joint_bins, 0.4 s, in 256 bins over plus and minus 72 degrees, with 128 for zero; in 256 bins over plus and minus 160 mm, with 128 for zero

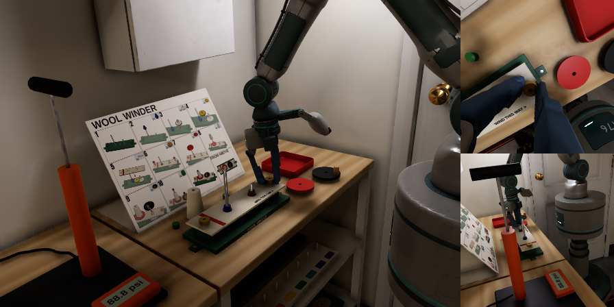R joints -18 33 117 -5 35 -114, 463 129 61, -8 -8 -99, -69 -71 11, 24. Torso joints 150. Base. Camera -129 870 517, 66 -65 -37, -71 -70 -6

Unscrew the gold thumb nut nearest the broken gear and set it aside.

126 126 132 115 119 58 25 128 128 128 128
